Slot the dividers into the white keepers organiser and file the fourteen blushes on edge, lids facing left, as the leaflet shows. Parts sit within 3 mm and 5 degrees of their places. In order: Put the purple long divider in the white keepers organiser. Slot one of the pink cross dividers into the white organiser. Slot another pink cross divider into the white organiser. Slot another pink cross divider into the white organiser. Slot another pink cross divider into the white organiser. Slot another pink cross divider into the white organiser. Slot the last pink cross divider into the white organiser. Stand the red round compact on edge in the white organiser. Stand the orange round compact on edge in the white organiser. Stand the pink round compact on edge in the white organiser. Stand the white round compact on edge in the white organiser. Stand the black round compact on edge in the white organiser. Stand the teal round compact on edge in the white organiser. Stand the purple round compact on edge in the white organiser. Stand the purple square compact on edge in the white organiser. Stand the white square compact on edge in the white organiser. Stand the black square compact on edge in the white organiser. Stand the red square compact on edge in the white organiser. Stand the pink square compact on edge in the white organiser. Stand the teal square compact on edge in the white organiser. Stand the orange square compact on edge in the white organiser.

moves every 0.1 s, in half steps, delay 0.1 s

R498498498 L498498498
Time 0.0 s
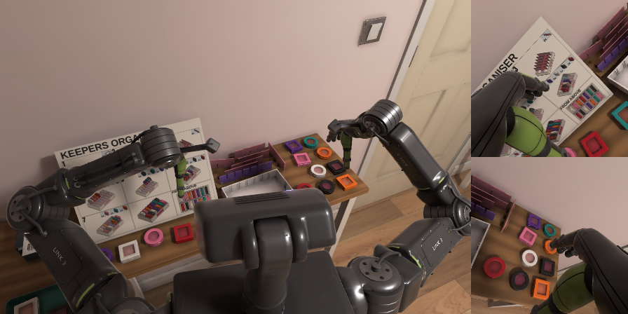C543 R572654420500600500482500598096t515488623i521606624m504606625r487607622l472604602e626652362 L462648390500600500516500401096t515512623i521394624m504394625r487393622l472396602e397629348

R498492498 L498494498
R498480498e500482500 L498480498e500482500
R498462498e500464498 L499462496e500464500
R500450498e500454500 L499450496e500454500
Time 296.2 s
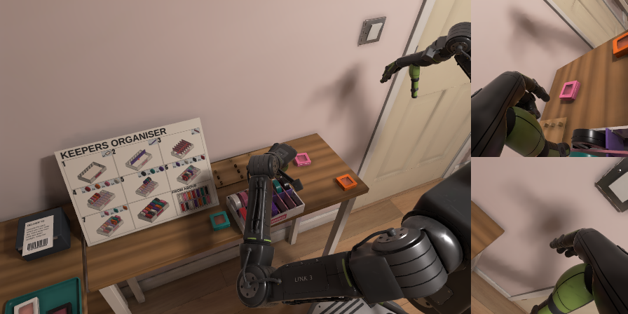C543 R632635480500600499445501583096t515488623i521606624m504606625r487607622l472604602e705634448 L539683434506591540438535430045t515494624i515412626m507456574r490460566l479461560e513676331

L538516535515524524500
L536518535515524524500
L536518535515524526500
L536520535515524526500
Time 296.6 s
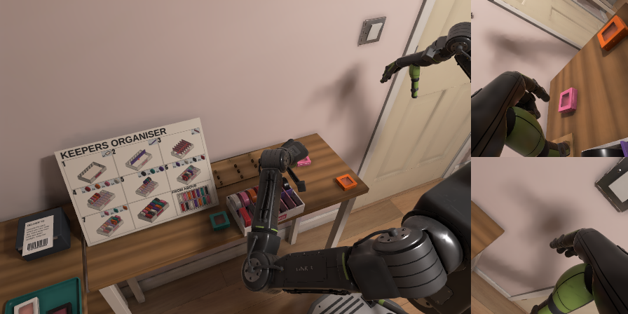C543 R632635480500600499445501583096t515488623i521606624m504606625r487607622l472604602e705634448 L547686443497587550420528446045t515494624i515412626m507456574r490460566l479461560e516677339

L538520535515524526500
L536520533515522526500
L536518533515522526500
L534520533513522524500
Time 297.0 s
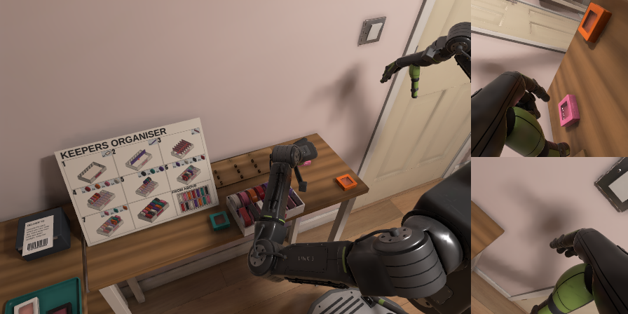C543 R632635480500600499445501583096t515488623i521606624m504606625r487607622l472604602e705634448 L555691452490580560408515464045t515494624i515412626m507456574r490460566l479461560e520678347

L530518530513522522500
L523512523510516517500
L515506512507510511500
hold
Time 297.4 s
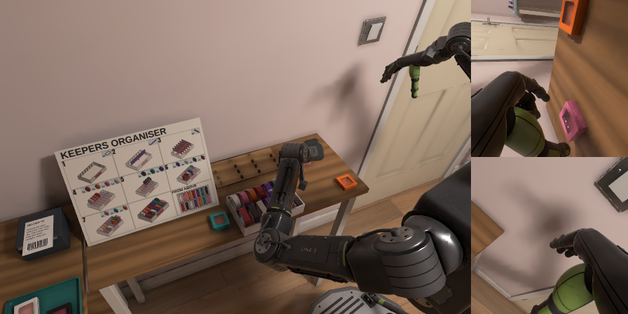C543 R632635480500600499445501583096t515488623i521606624m504606625r487607622l472604602e705634448 L561695459487572568402502479045t515494624i515412626m507456574r490460566l479461560e523677354

L500498498
hold
L500498498
L500500500
L498510502
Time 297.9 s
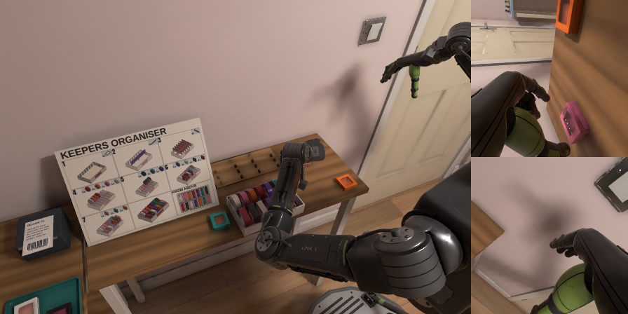C543 R632635480500600499445501583096t515488623i521606624m504606625r487607622l472604602e705634448 L562695460487571569402500481045t515494624i515412626m507456574r490460566l479461560e524677355

L497524506
L499536506
L500538502
L500530500
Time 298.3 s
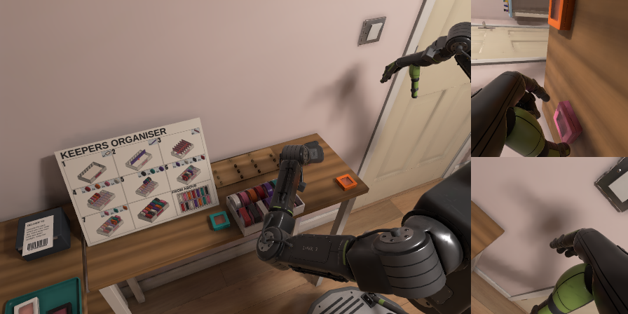C543 R632635480500600499445501583096t515488623i521606624m504606625r487607622l472604602e705634448 L562700462487571569402500481045t515494624i515412626m507456574r490460566l479461560e525678355

L498518498
L500508498
L498502498
hold
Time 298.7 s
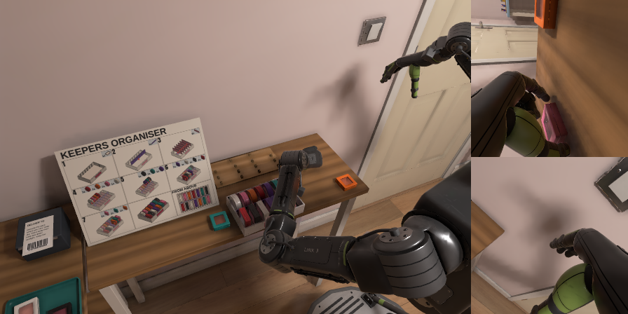C543 R632635480500600499445501583096t515488623i521606624m504606625r487607622l472604602e705634448 L562705462487571569402500481045t515494624i515412626m507456574r490460566l479461560e526680354

Lt500496500i501503500
hold
Lt500496500i500503500
Lt500496500i500504500
Lt500496500i500504500
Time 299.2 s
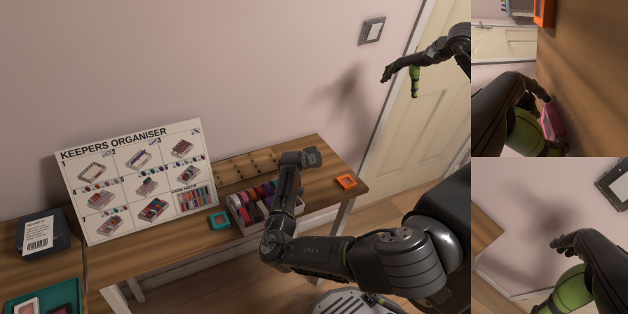C543 R632635480500600499445501583096t515488623i521606624m504606625r487607622l472604602e705634448 L562705462487571569402500481040t515491624i515415626m507456574r490460566l479461560e526680354

Li500504500
Lt500497500i500504500
Lt500497500i500505500
Lt500496500i500500499
Li500504499
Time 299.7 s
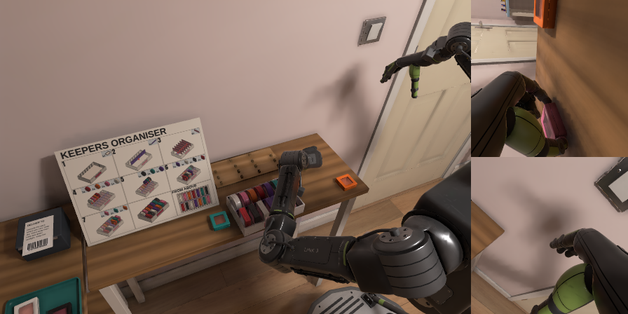C543 R632635480500600499445501583096t515488623i521606624m504606625r487607622l472604602e705634448 L562705462487571569402500481034t515487625i515421626m507456574r490460566l479461560e526680354

Lt501490499i501510499m500500498r500500497l500500498
Lt501487498i501516498m500500497l501500497
Lt501486498i501514498m500500497r500500497
Lt501485498i501515498m500500497r500500497l501499497
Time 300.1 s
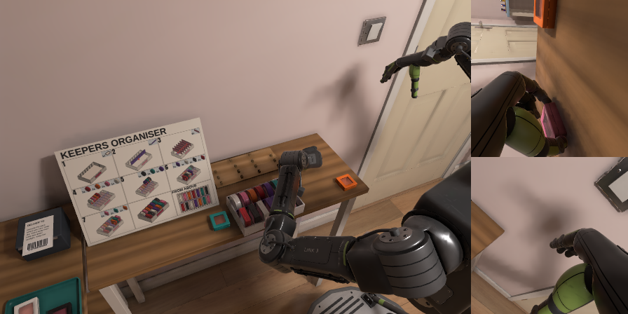C543 R632635480500600499445501583096t515488623i521606624m504606625r487607622l472604602e705634448 L562705462487571569402500481032t515486624i515422625m507456571r490460563l479461557e526680354

L500490498m500500497r500500497
L501480496m500500497r500500497l500500498
L497460492500498498500m500500497r500500497l500500498
L496444485499496496500
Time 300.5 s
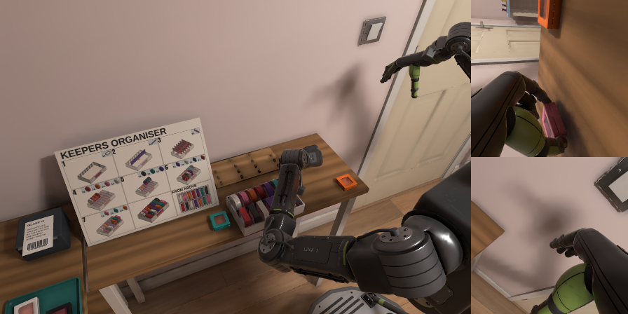C543 R632635480500600499445501583096t515488623i521606624m504606625r487607622l472604602e705634448 L562703462487571569402500481031t515486624i515422625m507456568r490460560l479460555e526679354

L493448479494488487500m500500497r500499498l500499498
L488462470489480478500
L487470464487476474500
L485470460487476474500t500485498m500499498r499499499l500499498
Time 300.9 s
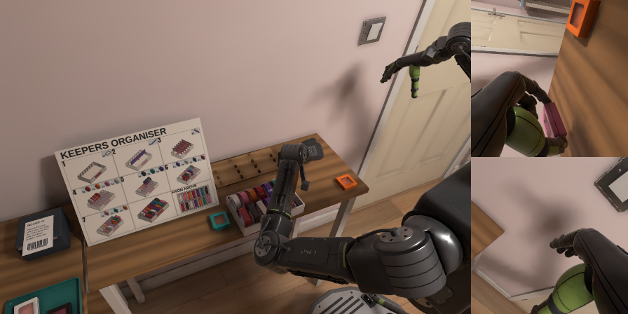C543 R632635480500600499445501583096t515488623i521606624m504606625r487607622l472604602e705634448 L560693456488576564405510470031t515486624i515422625m507456565r490459558l479459552e523678352

L485468460487476474500
L485470460485476474500
L485470460485476474500r500499499
L483472459487476474500
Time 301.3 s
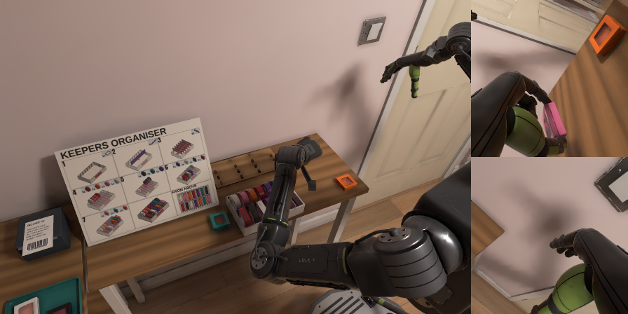C543 R632635480500600499445501583096t515488623i521606624m504606625r487607622l472604602e705634448 L557687448493584554416524452032t515486624i515422625m507455563r490458557l478458551e520679346

L483472459487476474500
L485474460485476474500
L485474462485476474500
L485478464487476474500
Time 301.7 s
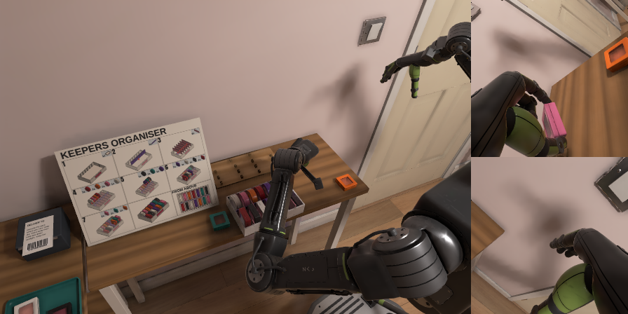C543 R632635480500600499445501583096t515488623i521606624m504606625r487607622l472604602e705634448 L554682439502590544432534435032t515486624i515422625m507455563r490458556l478458551e518680339

L486482466487476474500
L486484468487476474500
L486486468487476474500
L486488470485476474500
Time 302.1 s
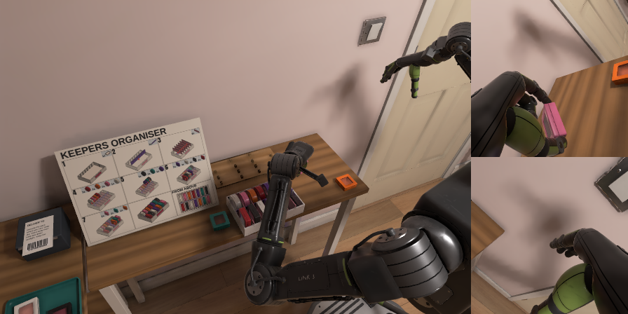C543 R632635480500600499445501583096t515488623i521606624m504606625r487607622l472604602e705634448 L551679431513592537453538421032t515486624i515422625m507455563r490458556l478458551e517681333

L488490472485478474500
L490494472487478474500
L490496472487476476500
L489498474485476476500e509512479
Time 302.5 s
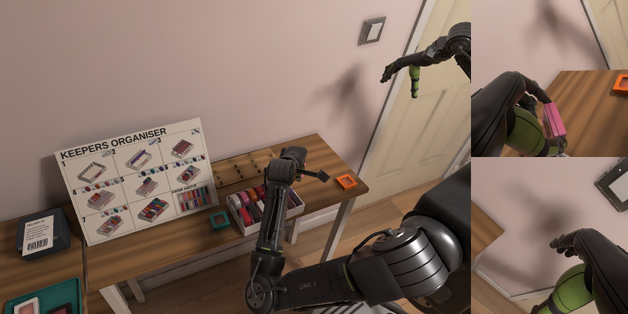C543 R632635480500600499445501583096t515488623i521606624m504606625r487607622l472604602e705634448 L549677425525592531475537410032t515486624i515422625m507455563r490458556l478458551e517682327

L489502476485476474500
L491504479487476474500
L490506481487476474500
L490508481487476474500
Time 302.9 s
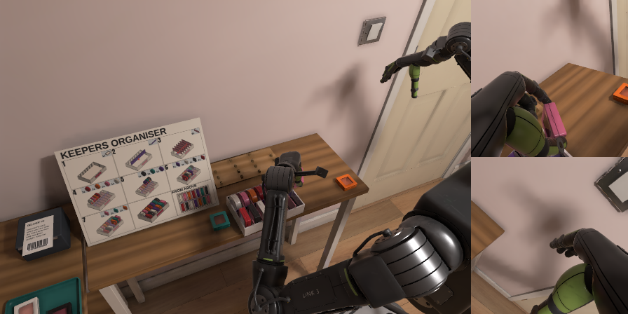C543 R632635480500600499445501583096t515488623i521606624m504606625r487607622l472604602e705634448 L547678421538588527499529404032t515486624i515422625m507455563r490458556l478458551e519684322

L490510481485476476500
L490508481485476476500
L492508481487476474500
L493510479487476474500
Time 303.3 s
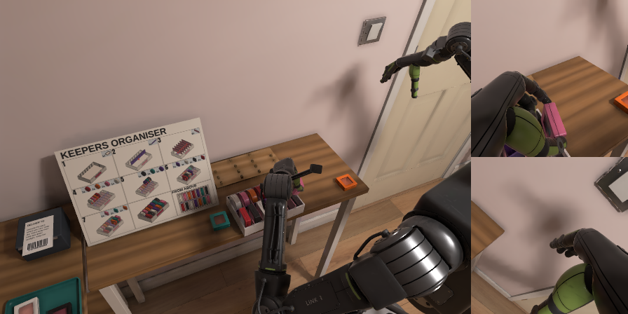C543 R632635480500600499445501583096t515488623i521606624m504606625r487607622l472604602e705634448 L546680417550583526522517404032t515485624i515422625m507455563r490458556l478458551e521686318

L493510479487478476500
L492508481489480478500
L494504487490484483500
L497502492493490489500
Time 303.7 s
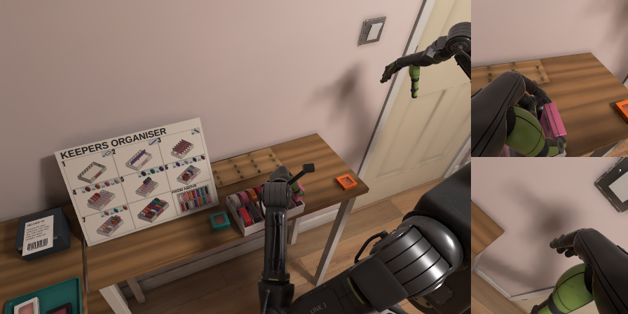C543 R632635480500600499445501583096t515488623i521606624m504606625r487607622l472604602e705634448 L545682413560575528539503408032t515485624i515422625m507455563r490458556l478458551e524688313

hold
L501500496500498498500
L500498498
hold
